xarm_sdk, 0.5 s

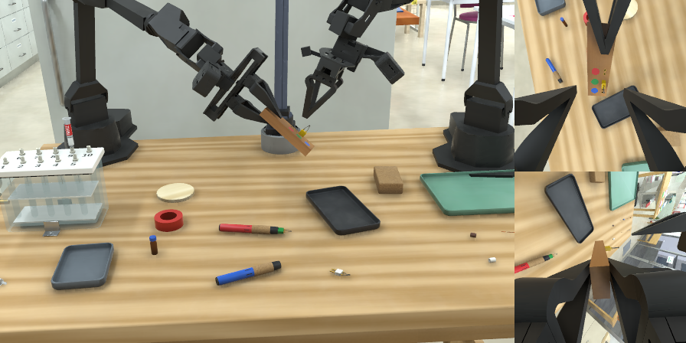R 361 21 203, 20 76 -61, -4 63 77, 15. L 367 91 221, 8 -41 -91, -98 13 -14, 56. Camera 1312 124 530, -90 -13 -41, -13 99 -3
right.set_servo_cartesian([361.1, 20.9, 202.9, 128.4, 8.9, 172.5])
right.set_gripper_position(195)
left.set_servo_cartesian([367.3, 90.5, 221.0, -171.3, -22.9, -100.7])
left.set_gripper_position(716)

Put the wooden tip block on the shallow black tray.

right.set_servo_cartesian([361.3, 20.9, 202.9, 128.4, 8.9, 172.4])
right.set_gripper_position(66)
left.set_servo_cartesian([375.6, 75.7, 196.1, -170.2, -23.7, -102.2])
